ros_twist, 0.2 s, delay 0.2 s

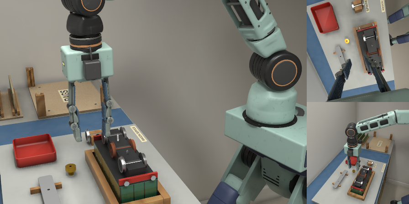R 554 -62 169, -1 -1 -100, -97 25 0, 51. Base. Camera 938 696 568, -55 -75 -37, -81 59 0

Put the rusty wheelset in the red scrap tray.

twist: {linear: {x: -0.092, y: 0.030, z: -0.010}, angular: {x: 0.00, y: 0.00, z: 0.00}}
gripper: {position: 0.068}
cmd_vel: {linear: {x: 0.000, y: 0.000}, angular: {z: 0.00}}
